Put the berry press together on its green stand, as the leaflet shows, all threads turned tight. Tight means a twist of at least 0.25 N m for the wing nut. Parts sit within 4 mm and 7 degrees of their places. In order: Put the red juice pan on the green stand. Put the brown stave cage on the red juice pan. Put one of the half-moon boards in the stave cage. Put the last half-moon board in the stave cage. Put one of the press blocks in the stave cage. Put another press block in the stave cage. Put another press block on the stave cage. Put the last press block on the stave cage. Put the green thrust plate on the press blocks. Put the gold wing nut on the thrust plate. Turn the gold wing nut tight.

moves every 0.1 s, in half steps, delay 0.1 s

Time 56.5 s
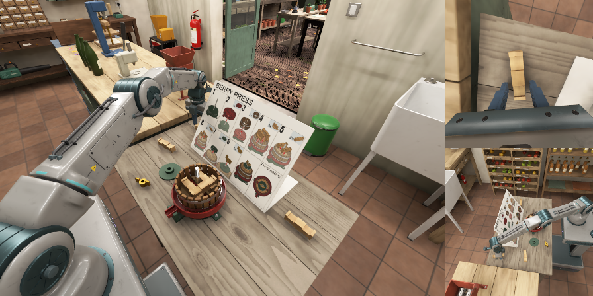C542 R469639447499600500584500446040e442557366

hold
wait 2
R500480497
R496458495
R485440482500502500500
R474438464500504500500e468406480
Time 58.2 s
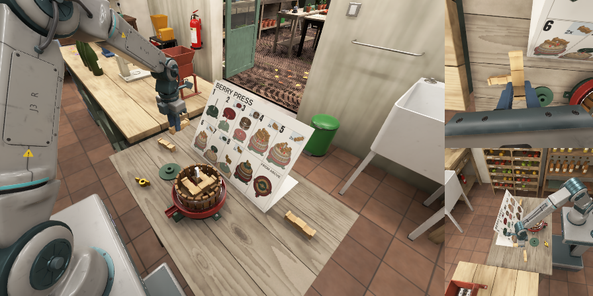C542 R450613404499600500577501436021e425503337

R535482395498508499500
R537482394500508500500
R539484395499508502500
R539484395497508500500
R539488395498508499500
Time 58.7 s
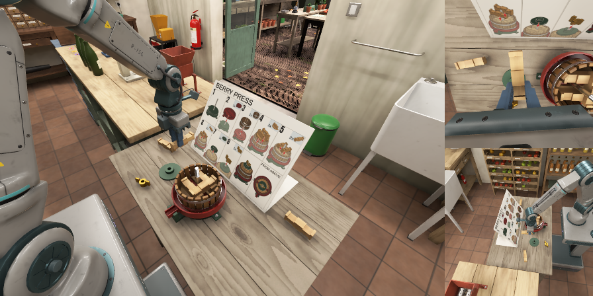C542 R459608376499600500572501431021e428491318

R538494397500508500500
R537508402500508500500
R532520415498506499500
R520528443498504499500
R511530471
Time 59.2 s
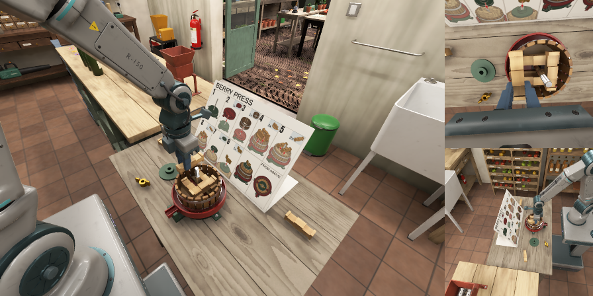C542 R468609350499600500567500426021e431485304

R505526489e504508522
R501520498500502500500
R498510499
hold
R500500500
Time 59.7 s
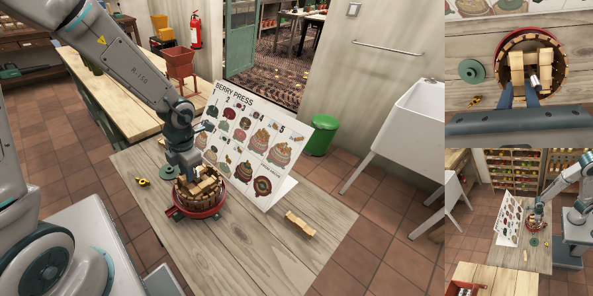C542 R470614346500600499566500425021e432486307

hold
hold
hold
R500502500
R500506500
R501510498499500502500
